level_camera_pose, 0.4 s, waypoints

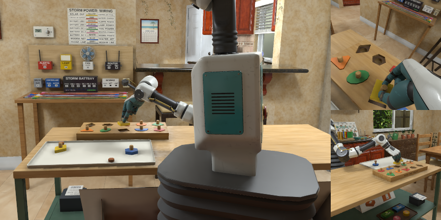R -193 369 1503, -35 93 -14, -37 0 93, 3, tips 15 34 124, 16 60 125, 7 45 62, -10 42 56, -22 42 50. Base. Camera 461, 0 21 98, 100 -2 0
R452592626465593486463500593003t500500500i500500500m500500500r500500500l500500500 B500500500

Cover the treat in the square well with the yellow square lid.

R451598626465593486464500593000t501513496i502487496
